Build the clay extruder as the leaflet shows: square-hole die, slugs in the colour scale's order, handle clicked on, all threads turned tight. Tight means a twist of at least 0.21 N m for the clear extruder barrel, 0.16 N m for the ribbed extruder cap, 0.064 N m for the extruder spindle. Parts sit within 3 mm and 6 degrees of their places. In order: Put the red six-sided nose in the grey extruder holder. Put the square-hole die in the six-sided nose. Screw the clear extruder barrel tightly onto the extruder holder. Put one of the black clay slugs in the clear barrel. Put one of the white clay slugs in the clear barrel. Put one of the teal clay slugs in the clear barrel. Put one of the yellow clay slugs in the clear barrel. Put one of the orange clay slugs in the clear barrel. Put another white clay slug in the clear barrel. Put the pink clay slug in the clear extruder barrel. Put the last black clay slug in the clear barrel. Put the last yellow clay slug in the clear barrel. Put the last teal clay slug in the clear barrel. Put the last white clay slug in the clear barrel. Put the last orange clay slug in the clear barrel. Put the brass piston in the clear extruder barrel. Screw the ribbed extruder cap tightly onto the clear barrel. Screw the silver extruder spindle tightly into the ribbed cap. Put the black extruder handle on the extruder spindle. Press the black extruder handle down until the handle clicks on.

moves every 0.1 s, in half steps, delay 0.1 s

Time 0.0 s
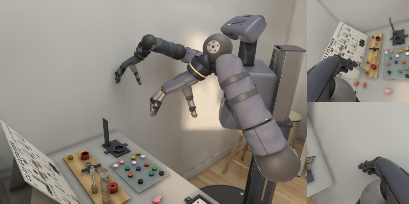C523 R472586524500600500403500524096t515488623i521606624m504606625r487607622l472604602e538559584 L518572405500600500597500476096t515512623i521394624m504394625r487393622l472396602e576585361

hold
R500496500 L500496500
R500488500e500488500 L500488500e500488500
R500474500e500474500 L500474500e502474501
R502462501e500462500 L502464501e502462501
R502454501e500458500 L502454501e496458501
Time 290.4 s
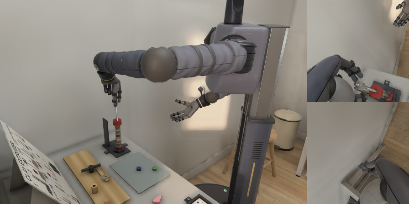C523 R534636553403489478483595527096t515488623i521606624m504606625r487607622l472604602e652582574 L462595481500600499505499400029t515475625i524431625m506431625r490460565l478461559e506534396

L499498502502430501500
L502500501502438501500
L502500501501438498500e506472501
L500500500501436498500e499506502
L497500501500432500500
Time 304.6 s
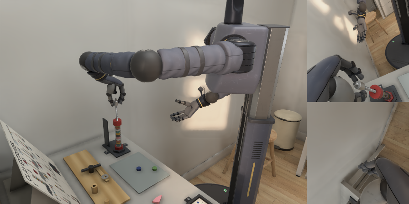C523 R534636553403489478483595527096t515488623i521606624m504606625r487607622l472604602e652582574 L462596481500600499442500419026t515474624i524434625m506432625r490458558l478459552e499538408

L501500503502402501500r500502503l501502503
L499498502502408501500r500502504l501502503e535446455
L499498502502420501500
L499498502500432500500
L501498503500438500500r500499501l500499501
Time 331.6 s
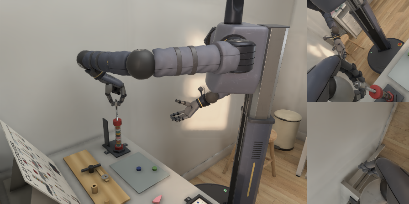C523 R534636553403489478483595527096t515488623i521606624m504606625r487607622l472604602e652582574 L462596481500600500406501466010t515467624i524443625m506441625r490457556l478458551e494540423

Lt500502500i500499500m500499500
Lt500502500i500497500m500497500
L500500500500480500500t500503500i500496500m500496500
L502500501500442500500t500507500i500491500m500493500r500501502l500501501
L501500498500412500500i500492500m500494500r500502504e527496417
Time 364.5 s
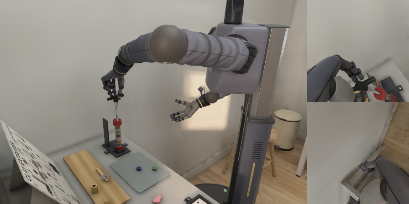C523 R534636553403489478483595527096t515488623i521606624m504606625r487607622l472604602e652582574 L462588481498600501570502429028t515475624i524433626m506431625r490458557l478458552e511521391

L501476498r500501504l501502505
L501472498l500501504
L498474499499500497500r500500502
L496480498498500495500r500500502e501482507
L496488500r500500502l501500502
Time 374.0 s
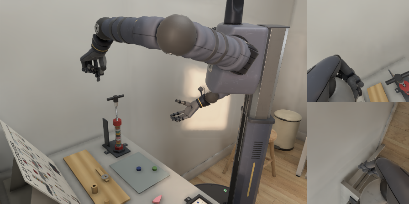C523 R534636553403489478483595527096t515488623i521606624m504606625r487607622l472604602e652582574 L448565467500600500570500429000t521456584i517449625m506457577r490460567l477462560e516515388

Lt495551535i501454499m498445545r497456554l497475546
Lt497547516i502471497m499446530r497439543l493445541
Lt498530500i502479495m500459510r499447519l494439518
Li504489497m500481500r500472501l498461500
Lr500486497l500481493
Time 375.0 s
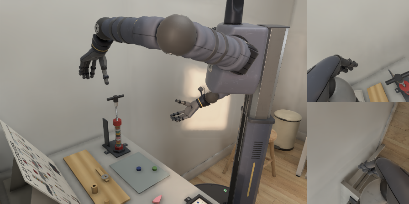C523 R534636553403489478483595527096t515488623i521606624m504606625r487607622l472604602e652582574 L448565467500600500570500429096t515512623i521395624m504394625r488393621l472397603e516515388

hold
hold
hold
hold
hold
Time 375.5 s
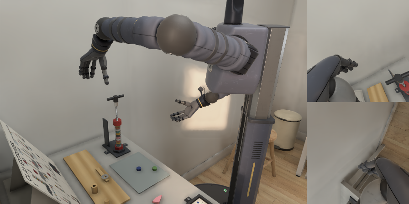C523 R534636553403489478483595527096t515488623i521606624m504606625r487607622l472604602e652582574 L448565467500600500570500429096t515512623i521395624m504394625r488393621l472397603e516515388

done
